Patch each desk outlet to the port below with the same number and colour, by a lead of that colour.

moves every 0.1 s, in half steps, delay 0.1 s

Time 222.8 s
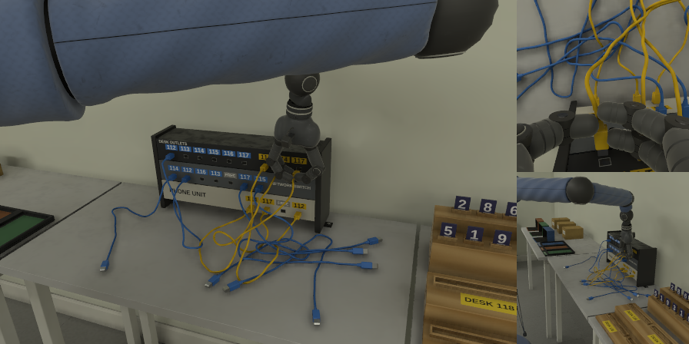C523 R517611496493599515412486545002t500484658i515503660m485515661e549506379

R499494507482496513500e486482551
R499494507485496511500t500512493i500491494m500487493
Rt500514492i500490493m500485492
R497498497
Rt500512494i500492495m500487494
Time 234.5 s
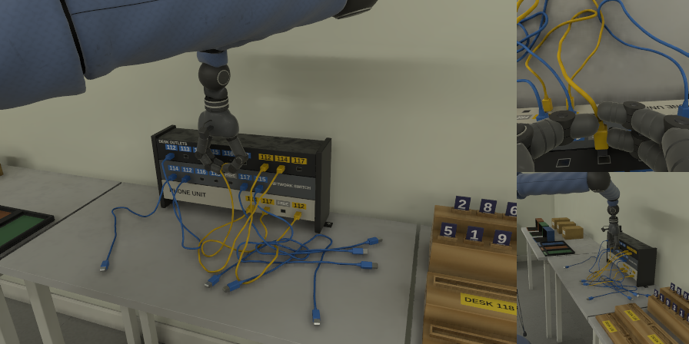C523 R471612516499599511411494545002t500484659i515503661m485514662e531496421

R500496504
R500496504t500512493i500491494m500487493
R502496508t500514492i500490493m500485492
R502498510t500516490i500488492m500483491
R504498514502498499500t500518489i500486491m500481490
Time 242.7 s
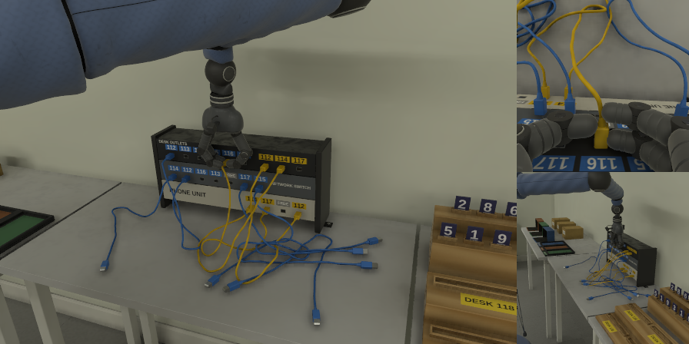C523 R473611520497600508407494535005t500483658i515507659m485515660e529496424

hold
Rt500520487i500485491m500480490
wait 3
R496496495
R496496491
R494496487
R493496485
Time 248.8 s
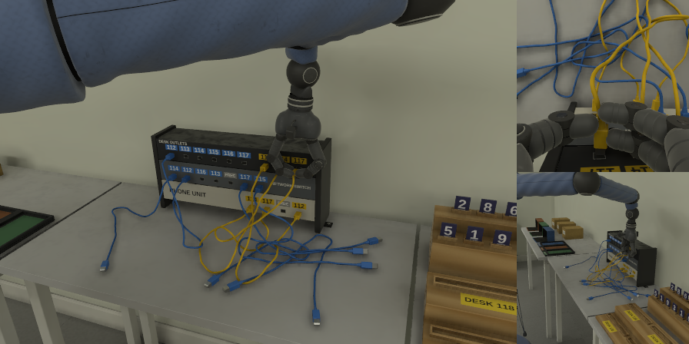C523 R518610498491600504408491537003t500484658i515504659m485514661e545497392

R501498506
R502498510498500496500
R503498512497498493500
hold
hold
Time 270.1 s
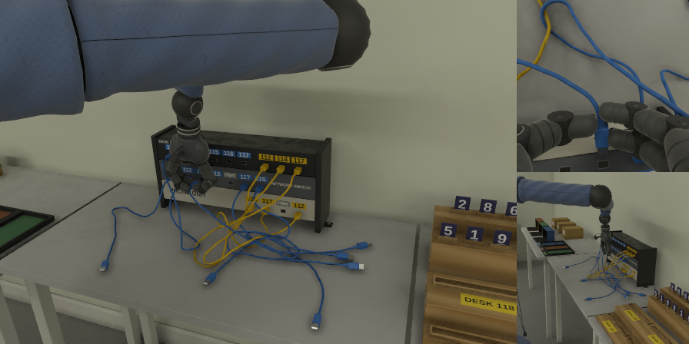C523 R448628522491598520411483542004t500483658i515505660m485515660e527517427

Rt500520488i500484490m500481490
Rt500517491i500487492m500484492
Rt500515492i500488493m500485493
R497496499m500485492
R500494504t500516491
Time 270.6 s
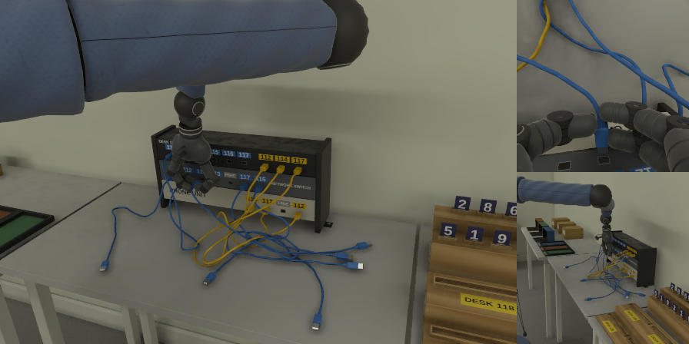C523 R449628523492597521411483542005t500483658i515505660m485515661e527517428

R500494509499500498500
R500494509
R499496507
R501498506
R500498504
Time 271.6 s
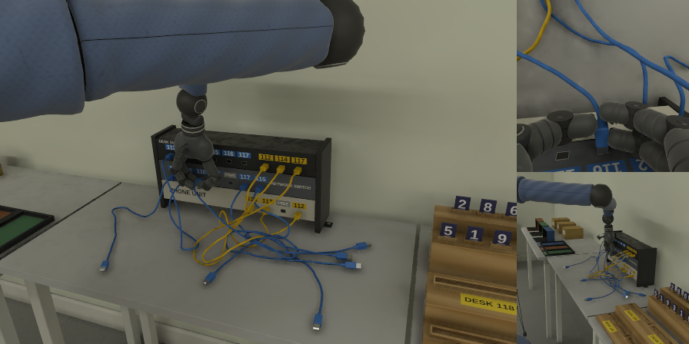C523 R450628527492598520411484542005t500483658i515505660m485515661e526516430

R502496508498496492500m500480488
hold
R500498509
R501498506
hold
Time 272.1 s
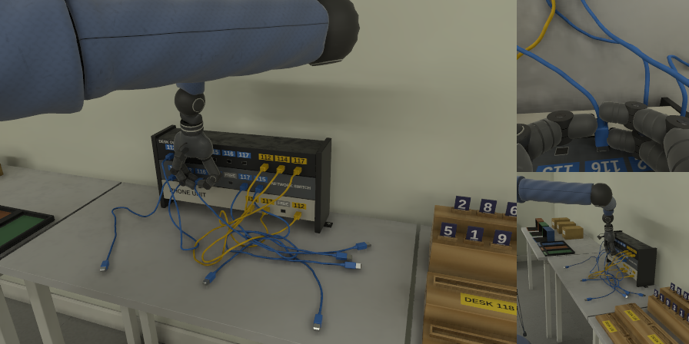C523 R451628527495598520409487540005t500483658i515505660m485515661e524516432

hold
R502498508
R503498512499498498500
R502498514499496498500
R503498516500496500500
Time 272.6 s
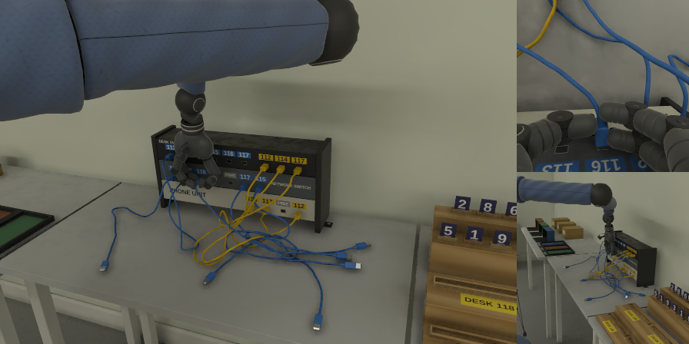C523 R451628528495598519409487539005t500483658i515505660m485515661e524516432

R504498518
R504498518
R506498522499500498500
R506498523
R507498525
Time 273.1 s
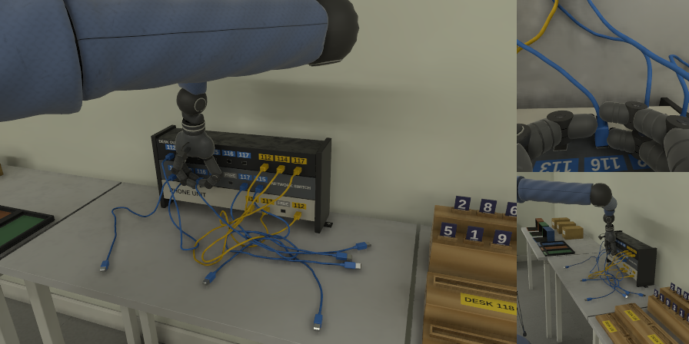C523 R451628528494598520408487537005t500483658i515505660m485515661e524516432

R509498529
R510498531
R511498533
hold
hold
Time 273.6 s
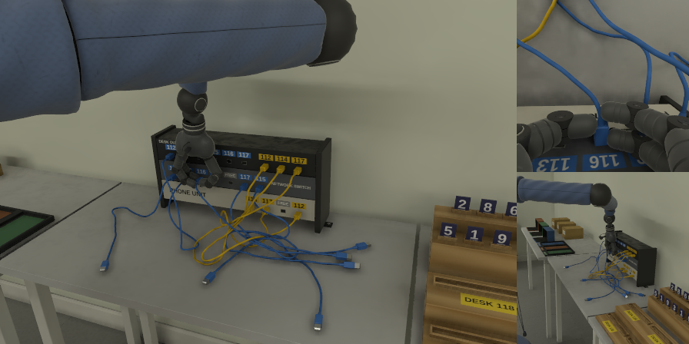C523 R451628530494598520408487537005t500483658i515506661m485514661e523516433

hold
hold
R506496513
R500496500e497492503
R501496497e497492503
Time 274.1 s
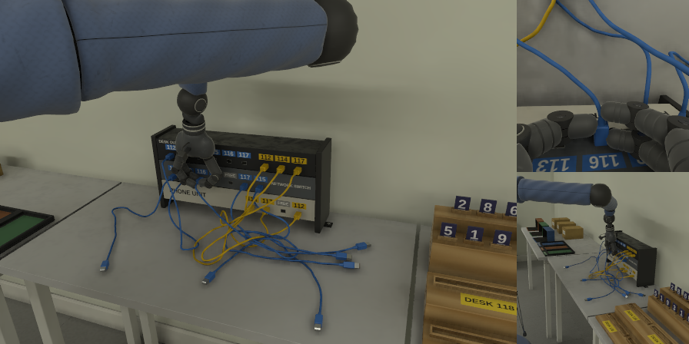C523 R451628530494598521408486537005t500483658i515506661m485514661e524517432

R499496498e494496507
R499496498e499498507
hold
hold
hold
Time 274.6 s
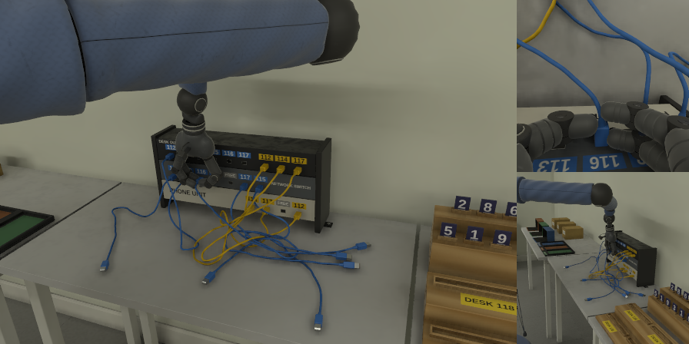C523 R451628529494598520408486537005t500483658i515506661m485515661e524515432

hold
Rt500515491i500489492m500486492
Rt500504497i500503497m500497496
Rt500495500i500513499m500505498
Rt500494501i500514500m500506499
R497496499t500493501i500513500m500505499
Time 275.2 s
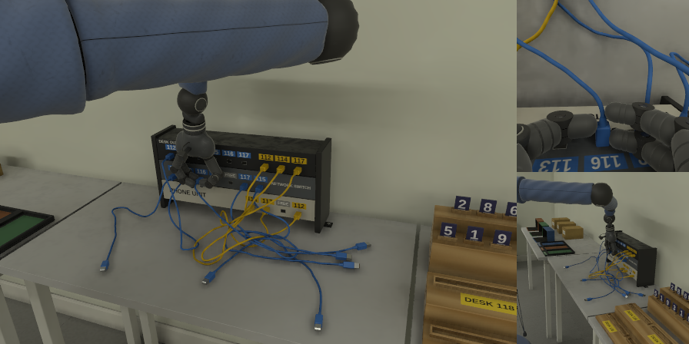C523 R451628529494598519408487537012t500481658i515514660m485518660e524515432

Rt500497501i500506500
Ri500501500m500501500
Rt500501500
R497498499
Rm500499501
hold
R497494497
R492478486
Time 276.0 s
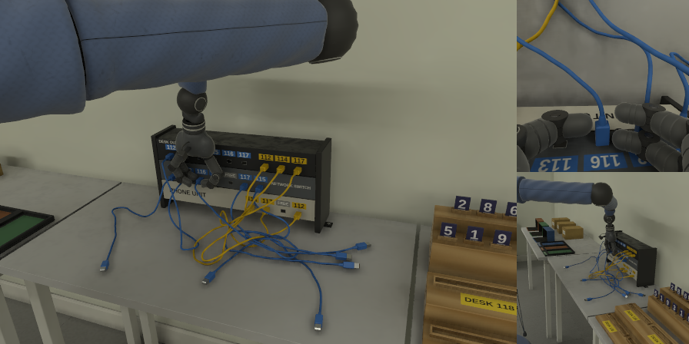C523 R451628529494598519408487537021t500478659i515521660m485521660e523515433

R486456469t500497500i500502500m500503500
R481442440
R482444413498502501500t500497500i500503500e531476457
R501466396497512499500e539482445
R530490394497522499500i500501500e543496432
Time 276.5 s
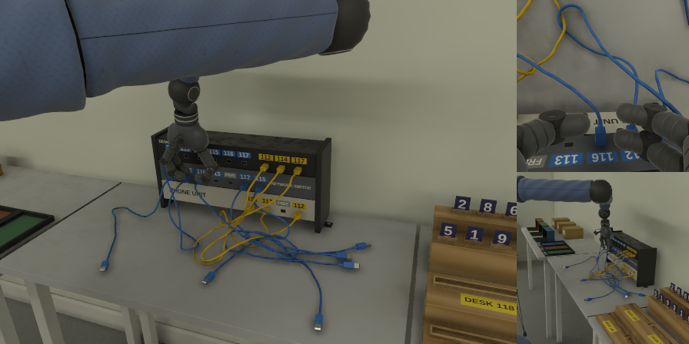C523 R448618518494598520408487538026t500475659i515523660m485523660e528510427

R564510405496530500500e550508418
R591514421494536501500
R606510434495540498500
R610514438495544498500
R611510445495548498500
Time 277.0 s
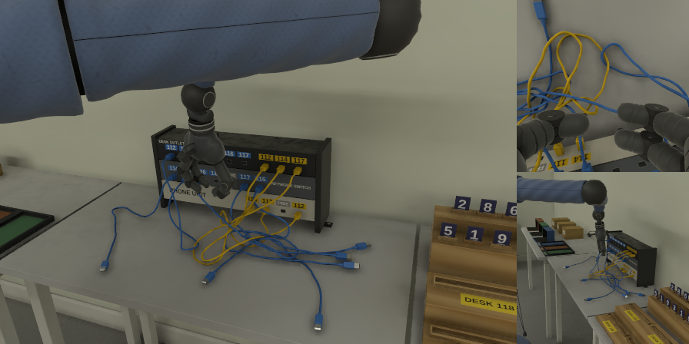C523 R464618497499598518420488559027t500474659i515524660m485524660e540510405

R615512447493550499500
R614510452494550501500
R614510452496550500500
R614512452496550500500
R615512454496550500500
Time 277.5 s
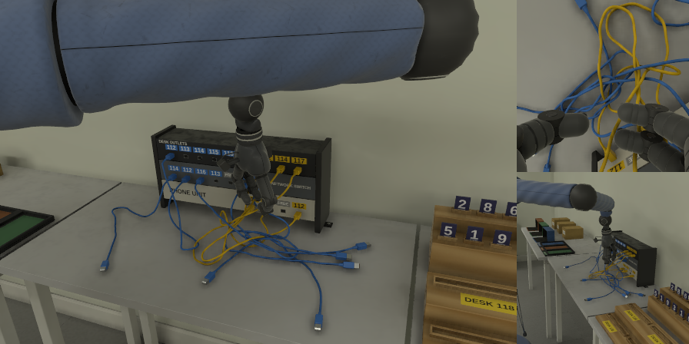C523 R497623481506599512457492590027t500474659i515524660m485524660e549514383

R615514454496548500500
R615518454496546500500e512490444
R615522454496542500500m500501499e510488449
R610526456498536501500e508502450
R590546461498530501500e505520463
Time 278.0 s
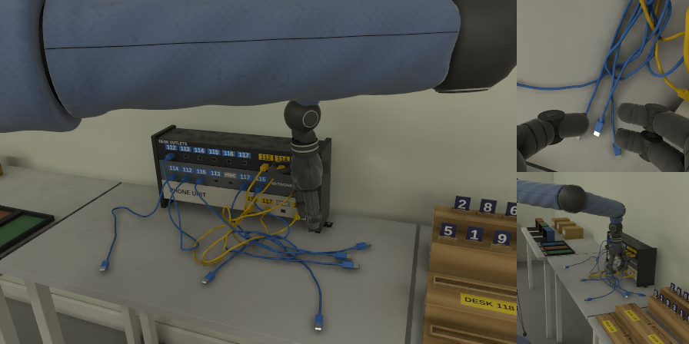C523 R528628469508600505499495600027t500474659i515524660m485524660e552513366

R564558473499522498500e501522484
R533560485499512498500e499522503
R509550496
R498526501
hold
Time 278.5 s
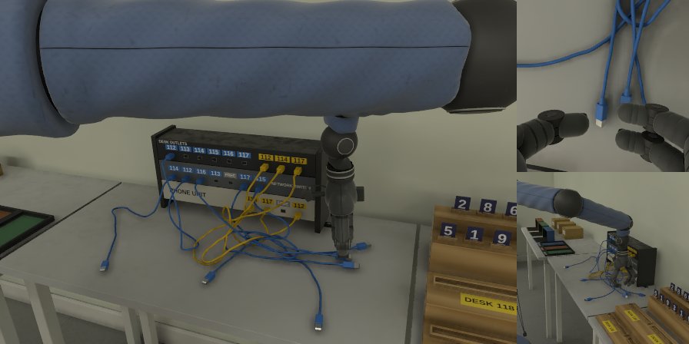C523 R544642463507600502516497599028t500474659i515524660m485525660e553518361

hold
hold
hold
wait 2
R496496500
hold
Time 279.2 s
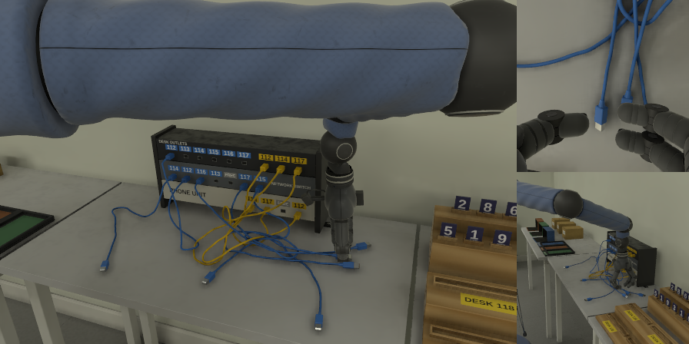C523 R544643463508600502516497599028t500474659i515524660m485525660e553518361

hold
hold
R515502493497502497500
R532508488491502495500
R544514486487502491500
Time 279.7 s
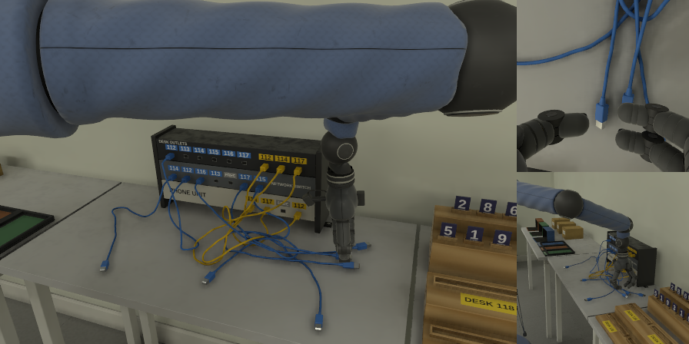C523 R546644463509600500516498599028t500474659i515524660m485525660e553519362

R548518485483502486500
R542526487483502486500
R531532490486502489500e490512551
R515530493492500493500e493512536
R502520495e496512520
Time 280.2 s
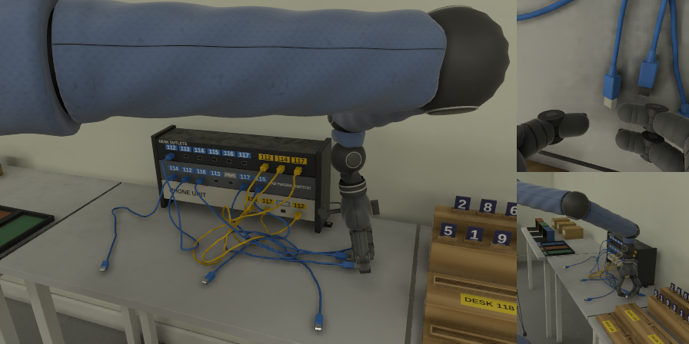C523 R557652459518598487518510598028t500474659i515524660m485525660e551521372

R493510485499500498500e499510503
R487500475e502504490
R484496465
R483496464
R485496463
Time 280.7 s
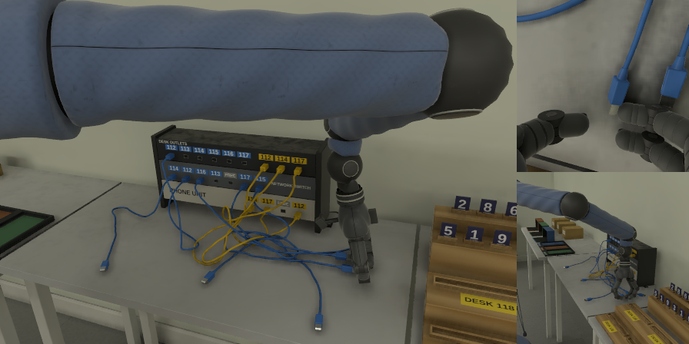C523 R555654455519597486518510598028t500474659i515524660m485525660e551521370

R486494469
R487474482503504503500
R485456500510508507500
R471454518516512510500
R456464529519514513500
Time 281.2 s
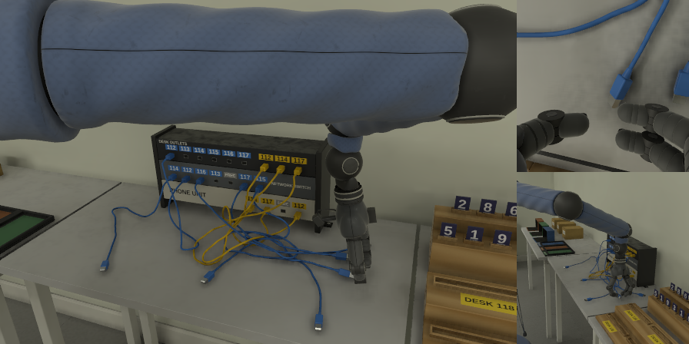C523 R552649449517598489521507598028t500474659i515524660m485525660e553520361

R451472533517512512500e501494488
R458480528512508508500
R473488519508504503500
R489496505503502503500
hold
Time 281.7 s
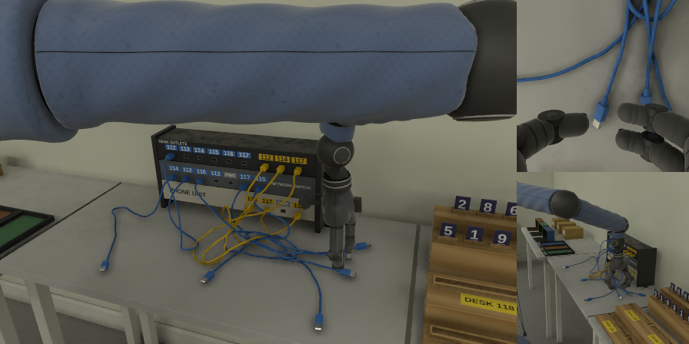C523 R542644457509600501529497596028t500474659i515524660m485525660e553518357

hold
R496508495511506495500t500504500i500496500m500496501
R493520494521514493500t500505500i500495500
R493526490528518489500t500505500i500495500m500495500
R493524490530518488500t500503500i500495500m500495500
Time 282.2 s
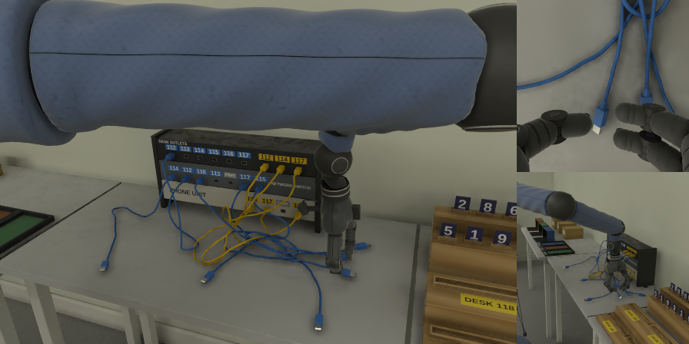C523 R541647456512599509535487593021t500478659i515521660m485522660e553520352

R495524494523512492500t500503500m500495500
R497522497513506494500t500498500i500499500m500499500
R497516499t500504497i500496498m500496498
R497510499t500502500i500499500m500499500
R498504501t500504498i500496498m500496498
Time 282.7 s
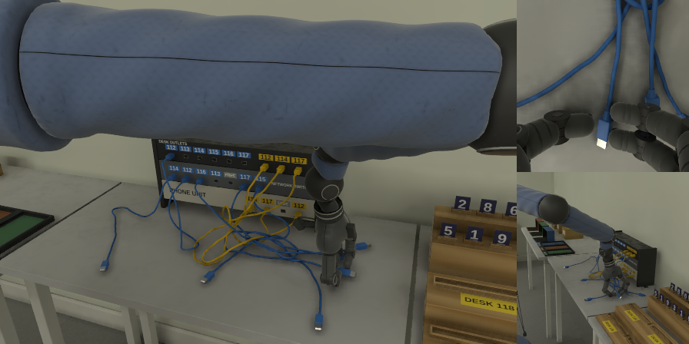C523 R541653456518596521541473587013t500481657i515516659m485516659e553522343

R502502504i500498499m500497499
R503502505t500500501i500501501m500500501
R503504505t500499502
R503506507t500498503m500501502
R503506505498500501500m500500501
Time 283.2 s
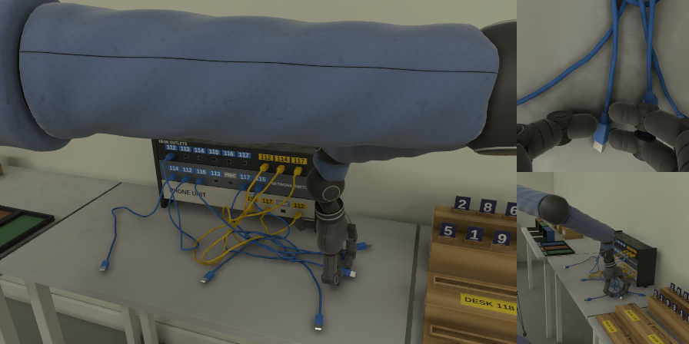C523 R542654457518596521541473587012t500483658i515516660m485517660e553523344

R500502504494500505500
R500502504488500508500
R499502503483500510500m500499500e498496549
R498504501481500511500
R497504499478500510500m500499499
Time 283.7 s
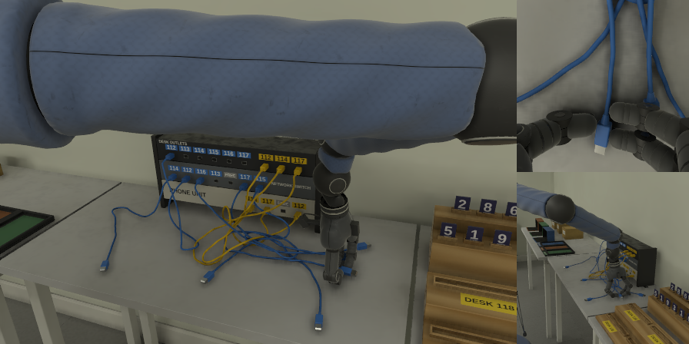C523 R542655458513598513542482589012t500482658i515516660m485517661e553523351

R497504497480500509500
R497502499487500506500
Ri500501500m500499499
hold
hold
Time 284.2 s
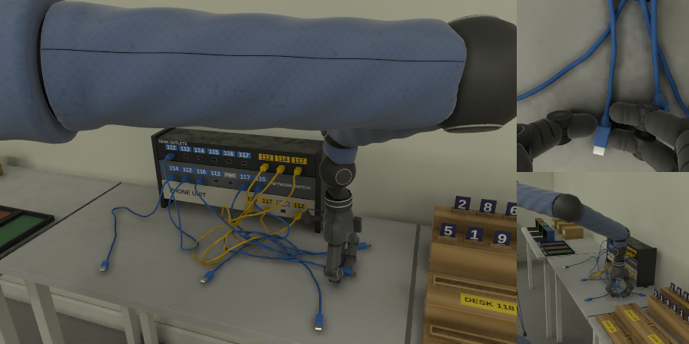C523 R542656458506600501543497590011t500482658i515516659m485517660e552523361

Rt500499502
Rt500499501i500496501
hold
hold
Ri500495500
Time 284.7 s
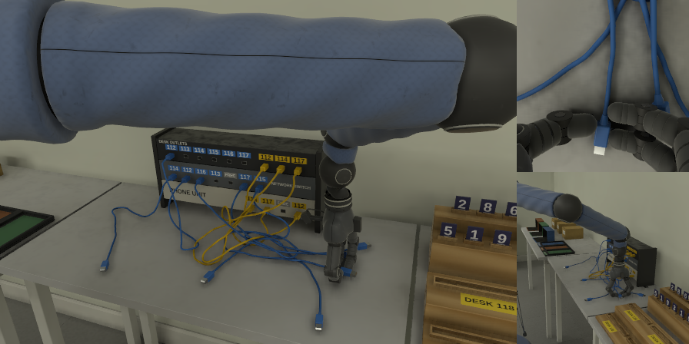C523 R542656458506600501543497590011t500482658i515513660m485517660e552523361

Ri500495500
hold
Ri500495500
Rt500504499i500497499m500497499
Rt500512493i500491495m500490495
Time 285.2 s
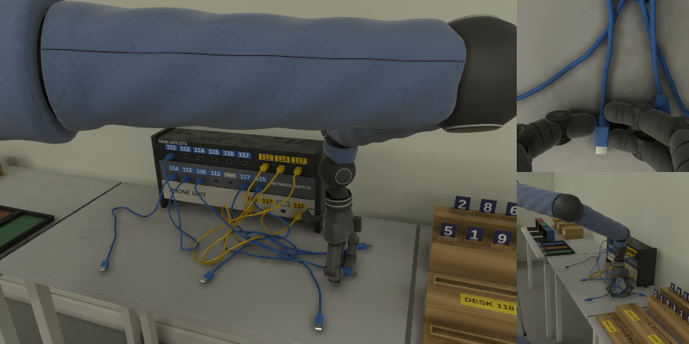C523 R542656458506600501543497590009t500482658i515510660m485517660e552523361

Rt500520488i500486491m500484491
Rt500521487i500484490m500482490
Rm500483491
R498494496500498500500i500484491
R498484496500496500500
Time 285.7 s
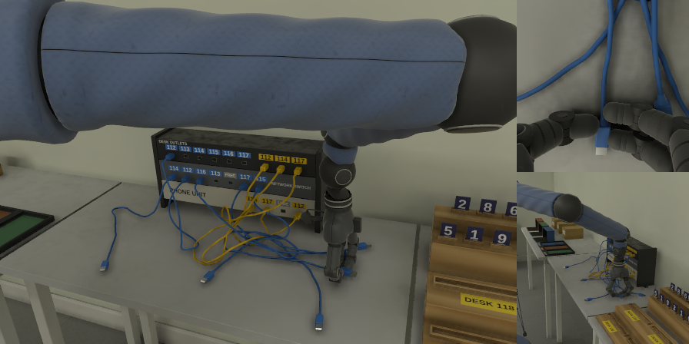C523 R542656458506600501543497590005t500485657i515509659m485516659e552523361

R496470500500492500500t500518488
R491456504500486500500t500515491i500487493m500486493
R488450508500484500500t500514492i500488494m500487494
R486452513500484500500
R485466511499488498500
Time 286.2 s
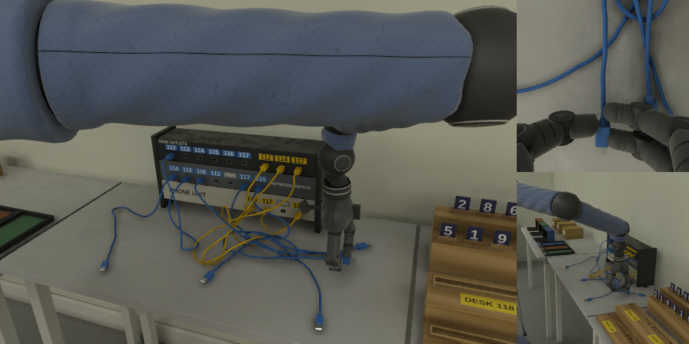C523 R541647459506600502533496594006t500484658i515510660m485516660e553520359

R492482506
R496494500498500501500
hold
hold
hold
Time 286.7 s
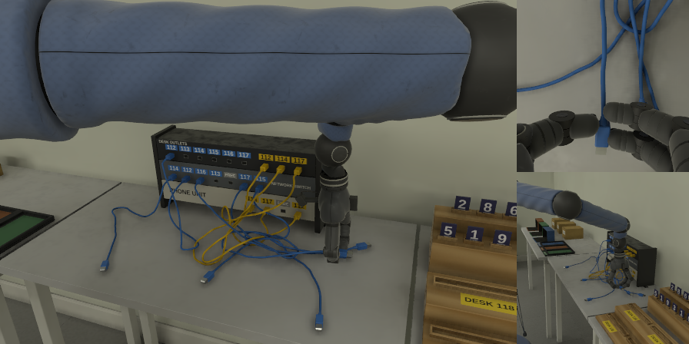C523 R539644460506600501530497595006t500484658i515510660m485516660e553519360

R489472496500494500500
R479446497502488499500e502482486
R467420495502482499500e502476481
R459408492502476499500e503472479
R445412490501470502500t500515491i500487493m500486493
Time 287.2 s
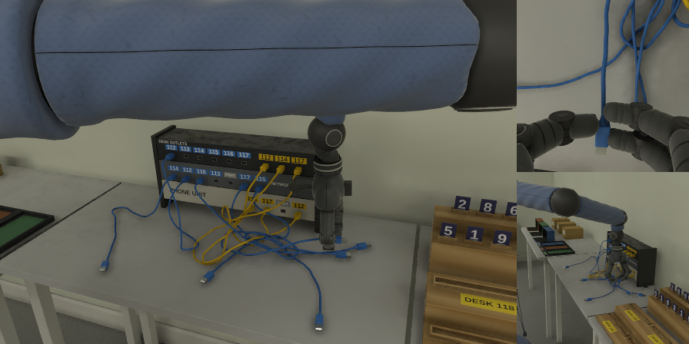C523 R536635460506600503522496597006t500484658i515510660m485516660e553516357

R430430490501464502500t500517489i500485491m500484492
R408462496501460502500t500519488i500483490m500483491
R391492502501456502500t500520487m500482490
R382504512502454504500i500483490e497502541
R380502522502454504500e494498558
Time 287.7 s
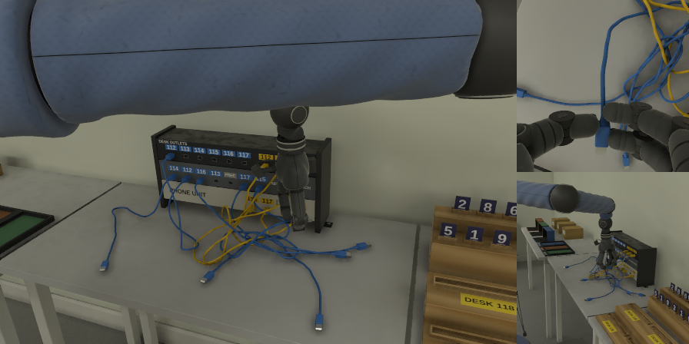C523 R512622459504600507484494599005t500485658i515509659m485515660e553513357

R383496532502452504500e493500567
R385498537502450504500t500519488i500484491m500483491e489502576
R389498542502452504500e485498582
R390496548503452505500
R394496553503452505500t500516490i500486492m500485493
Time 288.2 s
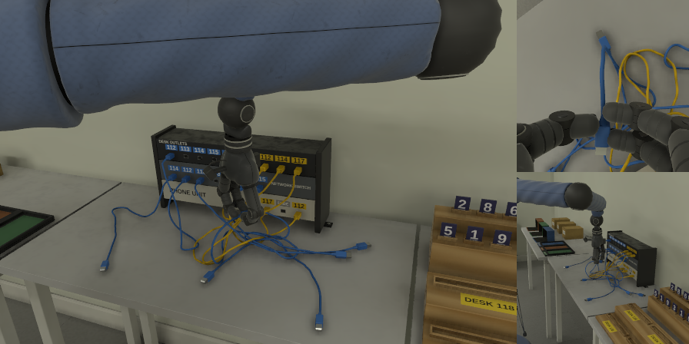C523 R483622469498600509444492582005t500485658i515509660m485515660e550512377

R397498558502454504500t500515491i500488493m500487493
R401496567502456504500t500516491i500487493m500486493e464500600
R409498575502458504500e460498600
R424496588502460504500t500515491i500488493e454498596
R447496599502466504500t500516490i500487492e456500586
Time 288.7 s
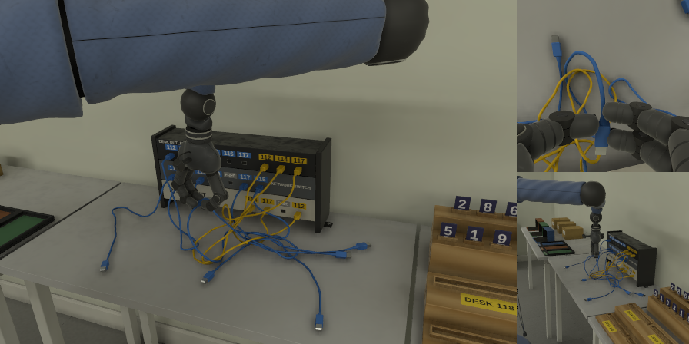C523 R457622486492599507416489553005t500484658i515509660m485515660e541512405

R484498604502472504500t500518489i500485491m500484492e464502565
R515494605502476504500t500520487i500483490m500482490e472496550
R530512590501486502500t500521486i500483489
R529522573
R521526550502500499500
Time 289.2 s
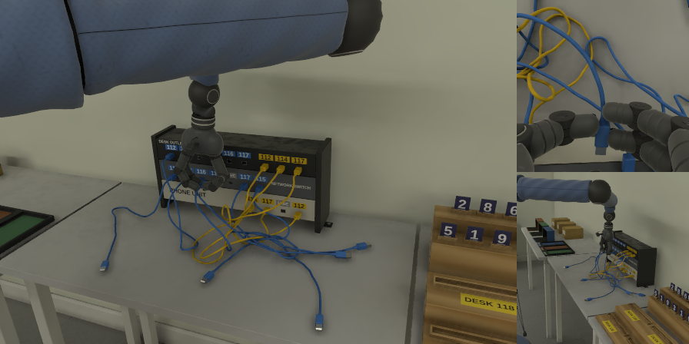C523 R457623513488599505407487534005t500485658i515509660m485515660e530511423

R515516533
R507506515t500520488i500484491
Rt500518489i500486492m500484492
Rt500515491i500488493m500486493
hold
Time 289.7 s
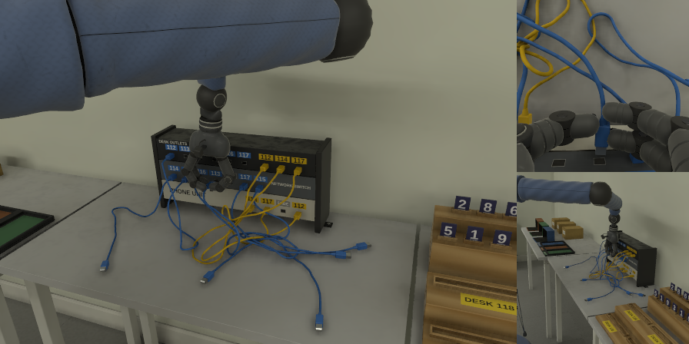C523 R460627519488599505407487534005t500485658i515509660m485515660e528513427

hold
hold
hold
R499498498
hold
hold
